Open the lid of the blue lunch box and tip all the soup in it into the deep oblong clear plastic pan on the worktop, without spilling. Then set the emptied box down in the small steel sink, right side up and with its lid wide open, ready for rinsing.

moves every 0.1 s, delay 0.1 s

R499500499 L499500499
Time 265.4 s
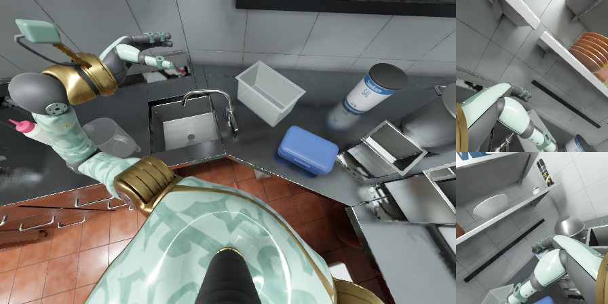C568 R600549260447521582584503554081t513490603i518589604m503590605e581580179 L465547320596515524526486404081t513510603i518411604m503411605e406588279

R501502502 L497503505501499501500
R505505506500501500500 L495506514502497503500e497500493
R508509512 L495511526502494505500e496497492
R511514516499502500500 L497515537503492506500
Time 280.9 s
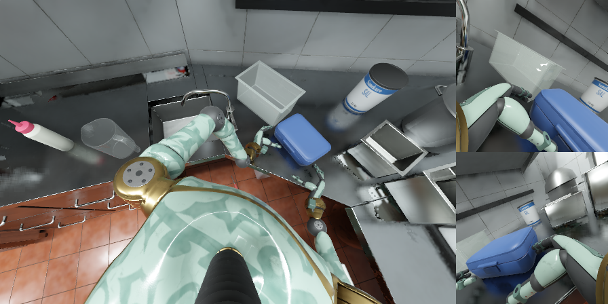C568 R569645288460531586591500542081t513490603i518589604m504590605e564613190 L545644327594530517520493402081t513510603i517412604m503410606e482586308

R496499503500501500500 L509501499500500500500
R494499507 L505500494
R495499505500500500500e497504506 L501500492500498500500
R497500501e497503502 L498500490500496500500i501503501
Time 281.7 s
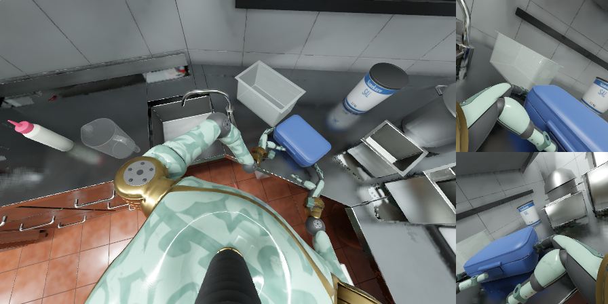C568 R569644289462531587591500540081t513490603i517592603m504590605e563613190 L548644323592531525528494404081t513511603i518405602m503409605e486589304

R502500493i501494502 L494499475500488500500i500510504
R501500494 L495500475500488500500i501510504
R501500495i502492503 L495500476500489500500i501510504
R500500496i502492503 L495500478500489500500i501511504
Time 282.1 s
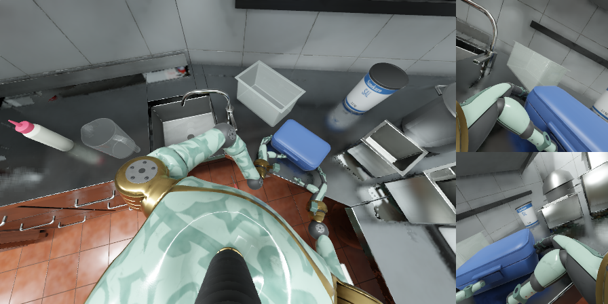C568 R571644286462531587592500540081t513489603i517593602m504590605e563612188 L545644314585531542546494411081t513510603i517408603m504411605e490594298

R499500496i502490503 L496500480500490499500
R498499497i502490504e503498500 L498499482500492499500i500510503m500499500
R498499499i501489504e506497501 L499499486500494500500i500511503
R498499499i501488504e506497502 L498499490500496500500
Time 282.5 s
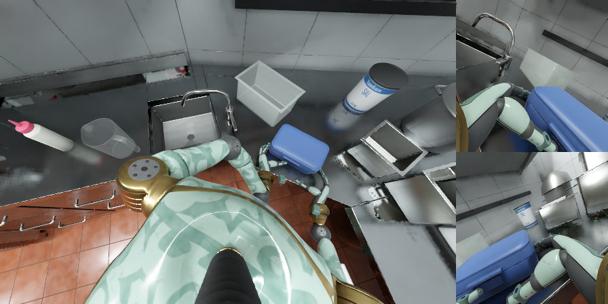C568 R572644284462531587592500540081t513489603i518593603m504590605e562611186 L543644306578531555559494419081t513510603i518409604m504411605e493598291

R500499498i501488504e505497501 L495500497
R502499497i502488504 L492500502500501499500
R502500498 L492499506500506499500i501510503
R500499499i501493502 L495499508500510500500
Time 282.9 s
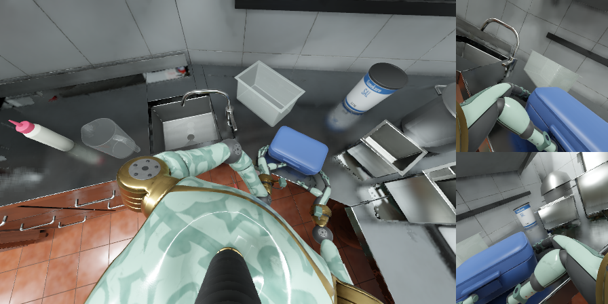C568 R573644283462531587591500540081t513489603i518587605m504590605e564610186 L542644305576531557562494421081t513510603i518414605m504410605e493599290

Ri500496501 L498500507500512500500i500504501
R497499501i500499500 L501500505500511500500i500503500
R493500503i500501500 L505499500i500501500
R490500505i500502499 L508499495
